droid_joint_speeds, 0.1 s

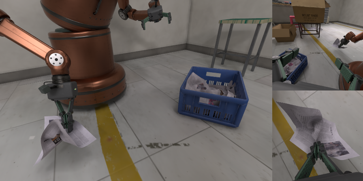R joints -22 33 -16 106 -12 -52 -75, 249 -498 143, 14 -33 -93, -92 -39 0, 2. L joints 5 43 -8 121 -86 50 -83, 478 92 471, 24 -88 -41, -97 -18 -19, 138. Torso joints 19. Camera 667 -795 524, -32 82 -47, 94 33 -6

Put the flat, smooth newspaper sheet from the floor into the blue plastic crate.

[0.17, 0.04, -0.24, 0.33, -0.15, -0.38, -0.19, 0.97, 0.00, 0.00, 0.00, 0.00, 0.00, 0.00, 0.00, 0.00, 0.000]
